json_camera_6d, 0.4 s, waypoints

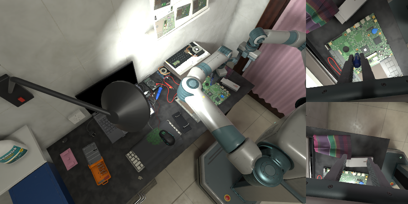R 596 -246 1211, 5 47 88, 64 66 -39, 61. L 404 -141 1201, 5 48 87, 27 84 -48, 19. Base. Camera 1131, -5 -47 -88
{"right": {"position": [0.596, -0.246, 1.211], "rotation": [0.766, -0.583, 0.270, 0.641, 0.661, -0.391], "gripper": 0.061}, "left": {"position": [0.404, -0.141, 1.201], "rotation": [0.962, -0.260, 0.088, 0.270, 0.837, -0.477], "gripper": 0.019}, "base": [0.000, 0.000, 0.000]}

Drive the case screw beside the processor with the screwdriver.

{"right": {"position": [0.596, -0.246, 1.212], "rotation": [0.766, -0.583, 0.270, 0.640, 0.661, -0.391], "gripper": 0.061}, "left": {"position": [0.405, -0.139, 1.202], "rotation": [0.727, 0.586, -0.358, -0.685, 0.657, -0.315], "gripper": 0.000}, "base": [0.000, 0.000, 0.000]}
